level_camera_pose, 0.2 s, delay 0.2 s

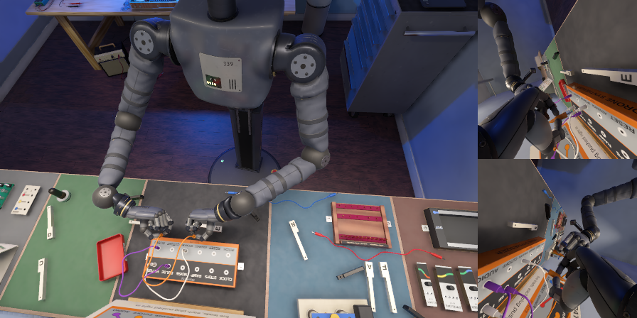R -297 785 128, 36 47 -80, 91 0 41, 0, tips 19 35 107, 19 55 108, 7 45 62, -10 43 56, -22 42 51. L -202 804 130, -47 48 -74, 81 -9 -57, 1, tips 17 -34 107, 19 -55 108, 6 -44 63, -10 -42 56, -22 -41 51. Base. Camera 944, -5 88 46, 100 6 0
R426696282536547420591500541000t500500500i500500500m500500500r500500500l500500500 L450701283453548426581491443001t500500500i500500500m500500500r500500500l500500500 B500500500

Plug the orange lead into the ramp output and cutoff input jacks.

R426698282536547420591500541000t501507497i501493496m500499501l500500501 L449702283453548426581491443000t501491496i501508495r500501500l501501501
